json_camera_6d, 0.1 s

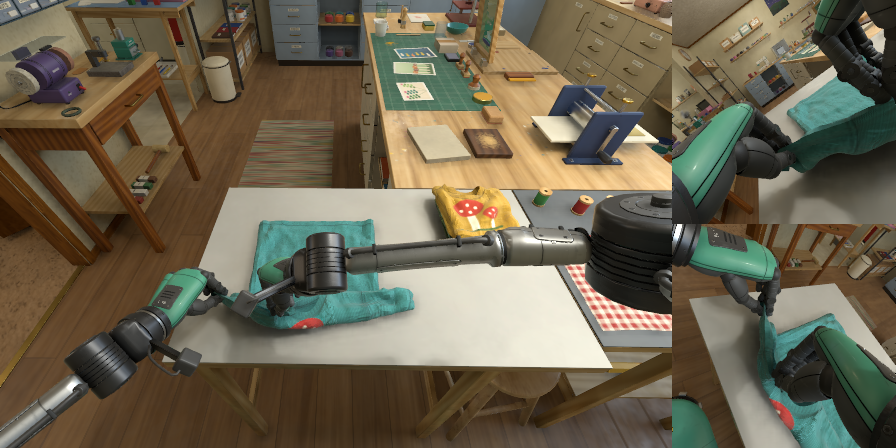R -104 152 554, -9 79 61, -61 -53 59, 0, tips 13 43 124, 21 48 125, 4 49 126, -12 47 122, -28 49 109. L -227 136 600, 19 29 94, -17 95 -26, 0, tips 16 -41 124, 22 -52 126, 4 -46 124, -13 -47 122, -28 -49 109. Base. Head 0 46. Camera 1452, 0 -69 -73
{"right": {"position": [-0.104, 0.152, 0.554], "rotation": [-0.787, 0.321, -0.526, -0.610, -0.525, 0.593], "gripper": 0.000, "thumb": [0.013, 0.043, 0.124], "index": [0.021, 0.048, 0.125], "middle": [0.004, 0.049, 0.126], "ring": [-0.012, 0.047, 0.122], "little": [-0.028, 0.049, 0.109]}, "left": {"position": [-0.227, 0.136, 0.600], "rotation": [0.967, 0.106, -0.232, -0.166, 0.952, -0.256], "gripper": 0.000, "thumb": [0.016, -0.041, 0.124], "index": [0.022, -0.052, 0.126], "middle": [0.004, -0.046, 0.124], "ring": [-0.013, -0.047, 0.122], "little": [-0.028, -0.049, 0.109]}, "base": [0.000, 0.000, 0.000], "head": [-0.001, 0.801]}

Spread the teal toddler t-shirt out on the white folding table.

{"right": {"position": [-0.104, 0.166, 0.552], "rotation": [-0.763, 0.378, -0.524, -0.638, -0.566, 0.522], "gripper": 0.000, "thumb": [0.021, 0.082, 0.099], "index": [0.018, 0.025, 0.112], "middle": [0.005, 0.036, 0.119], "ring": [-0.012, 0.047, 0.122], "little": [-0.028, 0.049, 0.109]}, "left": {"position": [-0.229, 0.142, 0.605], "rotation": [0.972, 0.107, -0.207, -0.159, 0.954, -0.252], "gripper": 0.000, "thumb": [0.021, -0.083, 0.099], "index": [0.018, -0.025, 0.113], "middle": [0.005, -0.036, 0.118], "ring": [-0.013, -0.048, 0.122], "little": [-0.027, -0.050, 0.109]}, "base": [0.000, 0.000, 0.000], "head": [-0.001, 0.801]}
